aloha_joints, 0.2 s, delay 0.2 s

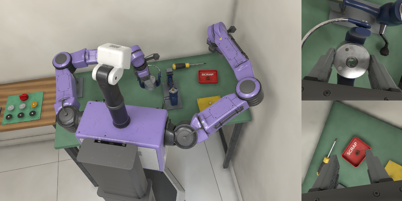R joints 133 54 53 91 74 88 43, 599 -341 227, 35 -7 -93, -58 -80 -16, 50. L joints 100 29 90 110 70 93 -16, 430 -12 155, 8 -23 -97, -94 -35 0, 63. Torso joints 639. Base. Camera -450 -303 1281, 55 19 -82, 19 -98 -9
[1.751, 0.510, 1.572, 1.924, 1.218, 1.619, -0.276, 0.67, 2.330, 0.941, 0.921, 1.593, 1.297, 1.529, 0.755, 0.54, 0.639, 0.000, 0.000, 0.000]

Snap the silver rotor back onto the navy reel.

[1.870, 0.226, 1.658, 1.726, 1.282, 1.723, -0.209, 0.56, 2.329, 0.942, 0.921, 1.593, 1.298, 1.528, 0.755, 0.54, 0.639, 0.000, 0.000, 0.000]
